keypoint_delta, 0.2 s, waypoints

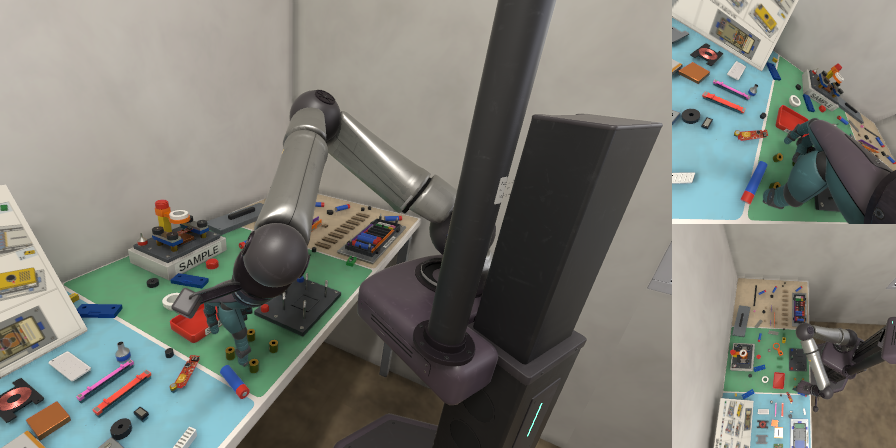R -151 412 432, 0 100 1, -71 -1 70, 51, tips 15 2 125, 15 92 125, 6 44 74, -10 40 66, -21 39 60. Base. Camera 487, 3 41 91, 100 -6 0

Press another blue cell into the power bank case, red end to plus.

R510525480501499499502500500t500500500i500500500m500500500r500500499l499500500 B500500500
